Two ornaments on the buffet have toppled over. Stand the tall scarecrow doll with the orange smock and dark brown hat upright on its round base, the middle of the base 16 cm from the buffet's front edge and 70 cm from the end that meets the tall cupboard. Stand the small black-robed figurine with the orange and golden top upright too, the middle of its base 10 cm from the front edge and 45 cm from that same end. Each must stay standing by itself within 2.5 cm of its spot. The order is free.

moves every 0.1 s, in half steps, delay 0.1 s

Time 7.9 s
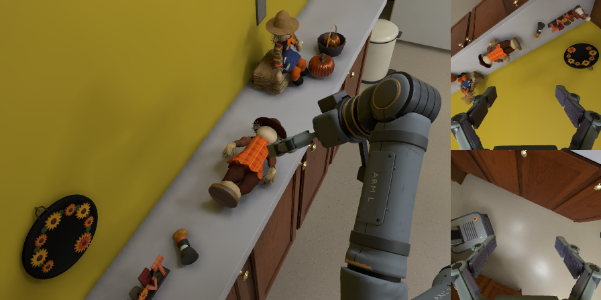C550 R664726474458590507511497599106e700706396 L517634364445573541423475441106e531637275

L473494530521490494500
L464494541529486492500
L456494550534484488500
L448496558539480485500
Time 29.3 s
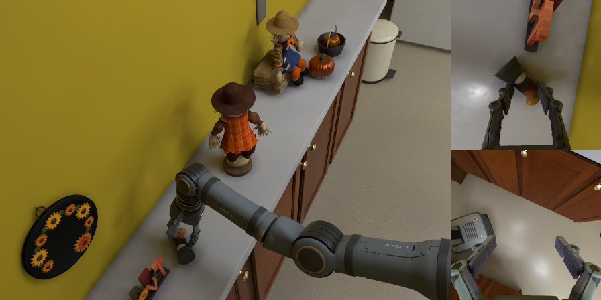C550 R663726474458591507511498599106e700707396 L445737371471594481409479534046e528687334

hold
hold
hold
hold
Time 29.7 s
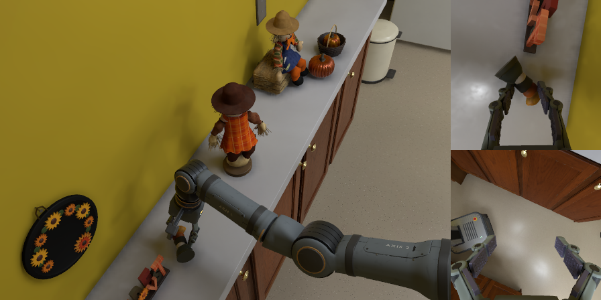C550 R663726474458591507511497599106e700707396 L445736371471594481409479534046e528686335

hold
L506496498
hold
L506496498
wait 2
L505496496
hold
L505496496500502500500
L508494500500510500500
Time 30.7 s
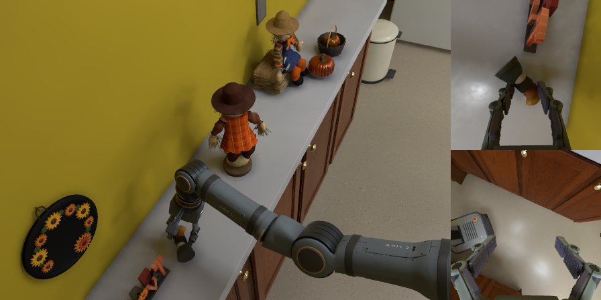C550 R663726474458591507511497599106e700707396 L445736371471594481409479535046e528687334

L511494503500522500500
L514492506500534500500
L517494508500542500500
L519492507500546500500
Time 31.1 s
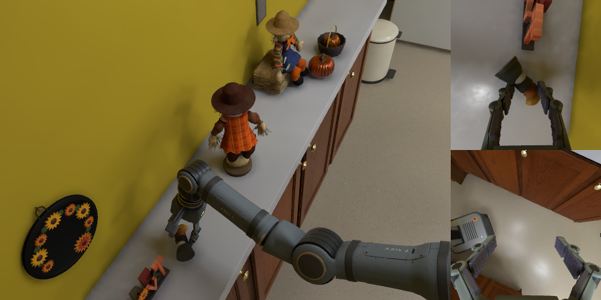C550 R663727474458591507511498599106e700707396 L446736372469594485414479547046e528690329

L519494509502546499500
L519494509502546499500
L519494509500548500500
L519494509500548500500
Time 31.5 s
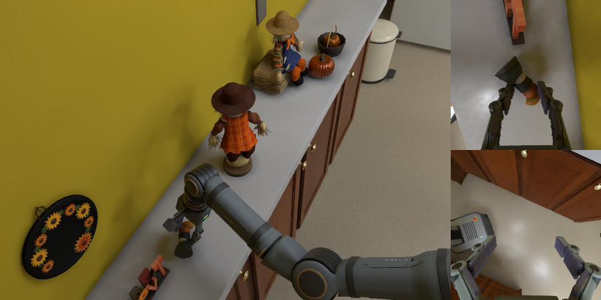C550 R663726474458591507511498599106e700707396 L449736374466594495430479568046e527693320

L517494510500548500500
L519496509499548498500
L517496510500548500500
L519498509500546500500
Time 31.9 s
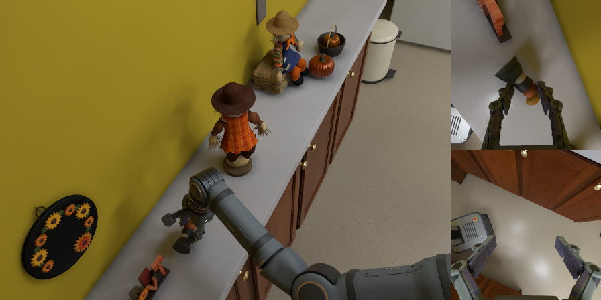C550 R664726474458591507511498599106e700707396 L452735376466594504452479585046e525692313

L519498509502546499500
L519498509500548500500
L519498509500548500500
L517498510500548500500
